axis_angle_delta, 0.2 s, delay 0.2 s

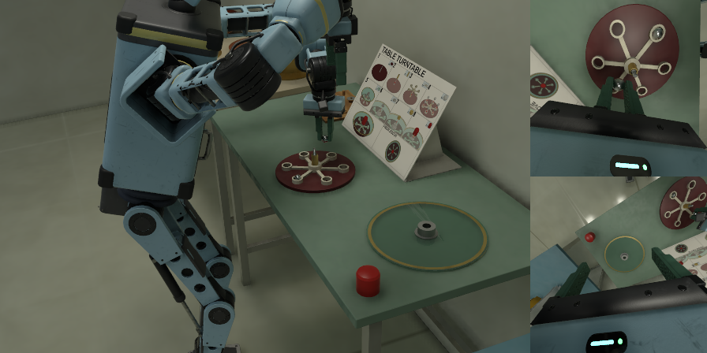R 397 -318 463, 0 0 -100, 0 100 0, 110. L 423 37 122, 1 0 -100, -92 40 -1, 20. Base. Camera 169 -1629 976, 4 86 -50, 99 -8 -7

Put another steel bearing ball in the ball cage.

right position: 0.0 0.0 0.0; rotation: 0.94 -0.34 -0.01 0.1
left position: -0.9 -7.1 -0.1; rotation: -0.75 -0.58 -0.31 0.2; gripper: 0.0
base: 0.0 0.0 0.0
